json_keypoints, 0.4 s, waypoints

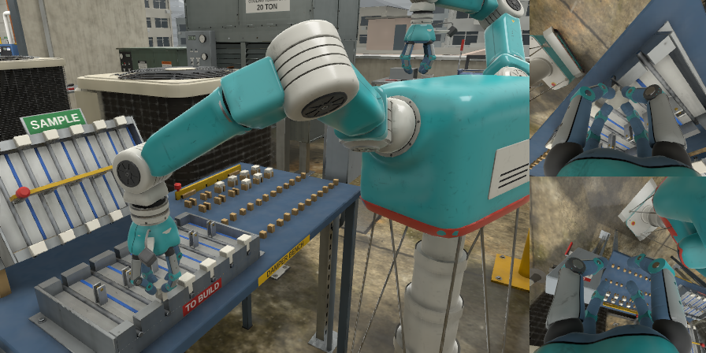R 269 -197 397, 1 0 -100, 0 100 0, 40, tips 0 -27 123, 26 0 123, 0 26 123, -26 0 123. L 115 693 95, 1 -1 -100, -36 93 -1, 20, tips 0 16 122, 14 0 121, 0 -18 122, -14 0 121. Base. Camera -448 859 488, 77 -54 -34, -57 -82 -1
{"right": {"points": [268.8, -197.6, 516.8, 269.4, -227.1, 396.7, 269.5, -167.3, 396.9], "thumb": [0.0, -26.7, 123.1], "index": [26.4, 0.0, 123.0], "middle": [0.0, 26.4, 122.9], "ring": [-26.4, 0.0, 122.9]}, "left": {"points": [113.1, 693.7, 214.7, 107.5, 711.4, 94.5, 121.8, 673.7, 95.0], "thumb": [0.0, 15.9, 121.6], "index": [13.7, 0.0, 120.7], "middle": [0.0, -17.8, 122.3], "ring": [-14.4, 0.0, 121.0]}, "base": [0.0, 0.0, 0.000]}

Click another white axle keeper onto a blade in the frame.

{"right": {"points": [270.4, -197.0, 516.0, 270.3, -227.1, 396.0, 270.3, -166.9, 396.0], "thumb": [0.0, -26.9, 123.5], "index": [26.8, 0.0, 123.0], "middle": [0.0, 26.8, 123.0], "ring": [-26.8, 0.0, 123.0]}, "left": {"points": [114.2, 693.4, 192.7, 110.1, 704.7, 72.6, 119.2, 680.5, 72.8], "thumb": [0.0, -18.1, 90.8], "index": [-25.4, 0.0, 79.7], "middle": [0.0, 26.1, 69.5], "ring": [25.6, 0.0, 79.0]}, "base": [-0.5, 0.1, 0.000]}
